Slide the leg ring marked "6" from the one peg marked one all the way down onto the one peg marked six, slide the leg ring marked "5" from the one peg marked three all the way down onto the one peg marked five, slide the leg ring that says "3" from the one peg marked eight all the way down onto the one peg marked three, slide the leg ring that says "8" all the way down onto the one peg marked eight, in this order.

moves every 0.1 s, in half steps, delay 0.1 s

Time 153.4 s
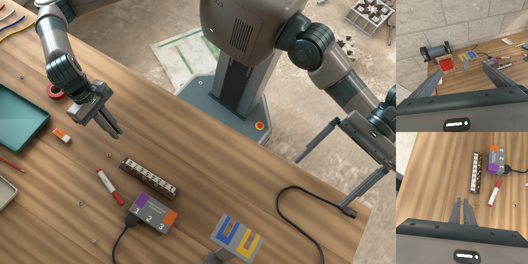C565 R460750355542587474448500415009e407718449 L586690306435547441431496572128e674730342

R535500399
R531512411499500501500
R522524434
R512528461
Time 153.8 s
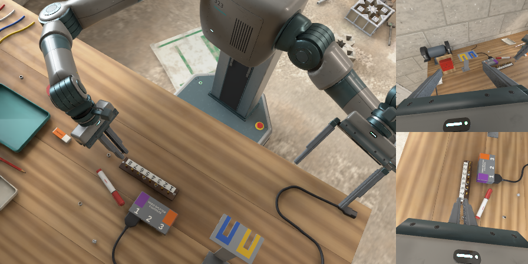C565 R465751340542587475448500415009e414718435 L586690306435548441431496572128e674729342

R506524483
R503514494
hold
hold
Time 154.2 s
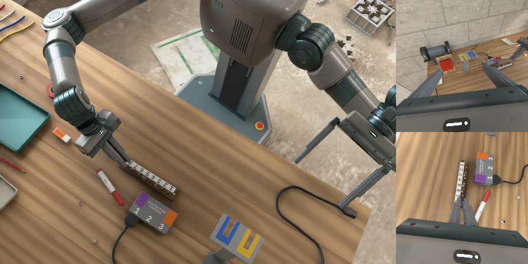C565 R466755337542587474448500415009e415719433 L585690306435547441431496573128e674729342

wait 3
R500500503
R500504503
R501506501
R503506500
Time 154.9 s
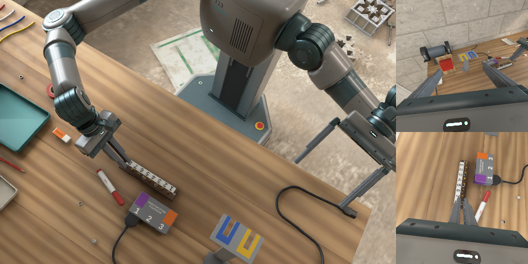C565 R466755337542587474448500415009e415720433 L586690306435547441431496573128e674730342

R506506500
R507506499
R507506499
R506504500
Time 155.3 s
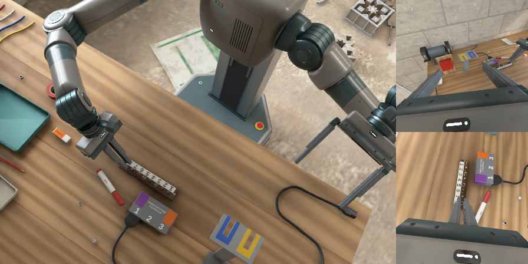C565 R467756336542587474448500415009e415720433 L586690306435547441431496573128e674730342

R504504501
hold
hold
R500498503
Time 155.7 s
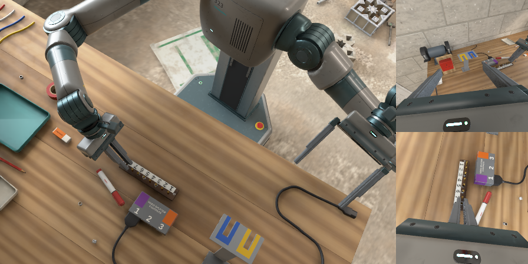C565 R467757336541587474448500415009e416721432 L585690306435547441431496573128e674730342

R500496503
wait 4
R500500503
R500504503
R500508503
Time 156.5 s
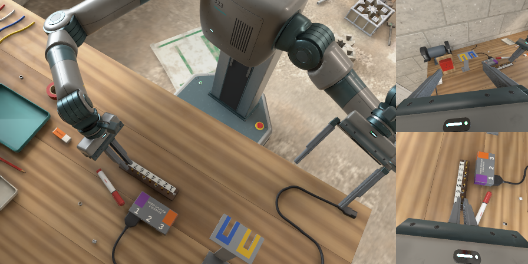C565 R467757336542587474448500415009e416721432 L586690306435547441431496573128e674730342

R500510503
R500512503
R500512503
R500514503
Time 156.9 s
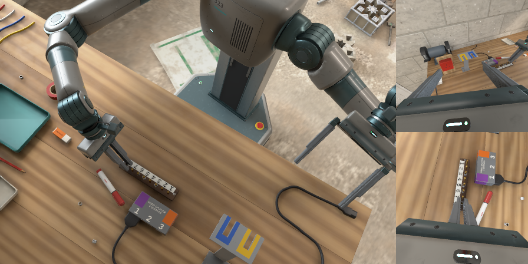C565 R467759336542587474448500415009e416722433 L586690306435547441431496573128e674730342

R500512503
R500510503
R500506503
hold
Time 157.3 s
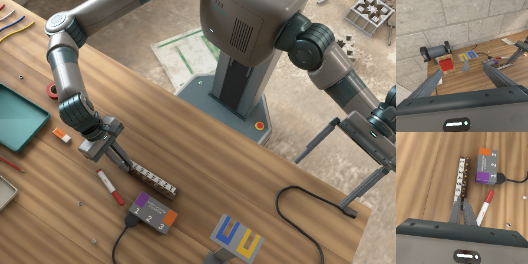C565 R467761336542587474448500415009e416723433 L586690306435547441431496573128e674730342

hold
R500500503500500500510
R500500503500500500509
hold
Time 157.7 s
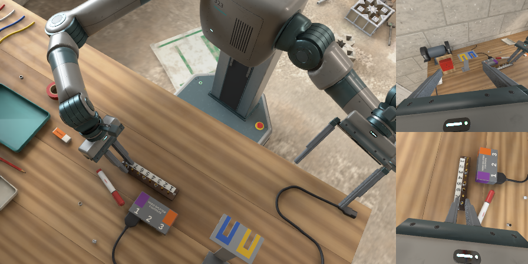C565 R467762336542587474448500415019e416723433 L586690306435547441431496573128e674730342

R500490503
R500480503
R500460503
R500438503
R497412503500496500500
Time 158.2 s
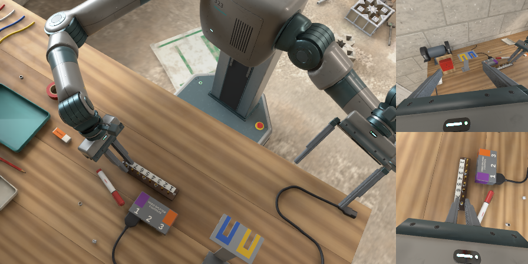C565 R467758336542587474448500415018e416720432 L586690306435547441431496573128e674730342

R497390506500492500540
R493382507499486499540
R491390511500482497540
R490414513500480497522
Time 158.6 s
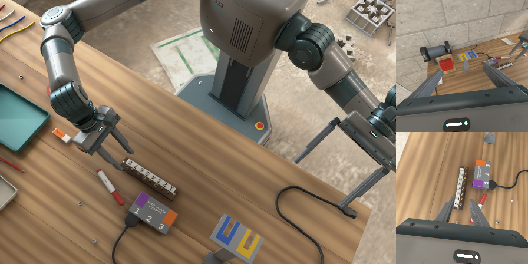C565 R467744336543587476451500413058e415713430 L586690306435547441431496573128e674730342

R493438510500484497500
R494464508500490500500
R497482506
hold
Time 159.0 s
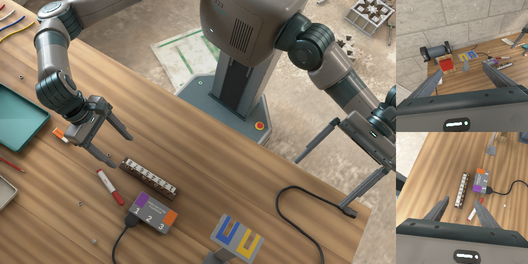C565 R465732338546587480459500409080e416706428 L586690306435547441431496573128e674730342

R500496503
hold
hold
hold
